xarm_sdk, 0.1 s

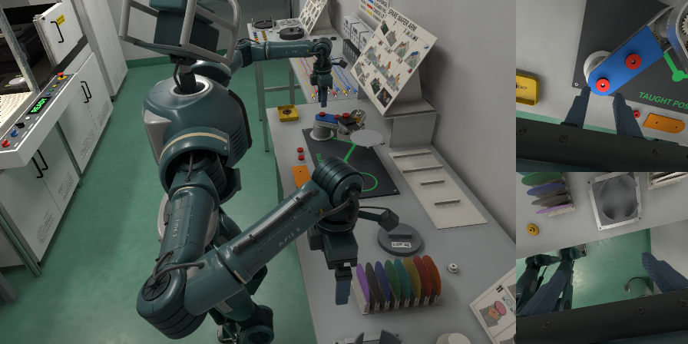R 284 -445 263, 1 0 -100, -1 -100 0, 110. L 460 431 153, 1 0 -100, 4 -100 0, 34. Base. Camera 157 -886 837, 2 80 -60, 99 -8 -9
right.set_servo_cartesian([284.3, -444.6, 263.3, -179.9, -0.3, -0.4])
right.set_gripper_position(850)
left.set_servo_cartesian([460.4, 431.4, 153.2, 179.8, -0.3, 2.0])
left.set_gripper_position(261)
base.move(0.0, 0.0, 0.0)

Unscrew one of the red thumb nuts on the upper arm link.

right.set_servo_cartesian([284.1, -444.7, 263.0, -179.9, -0.3, -0.4])
left.set_servo_cartesian([460.4, 431.3, 150.2, 179.8, -0.3, 1.3])
base.move(-0.2, -0.1, 0.0)
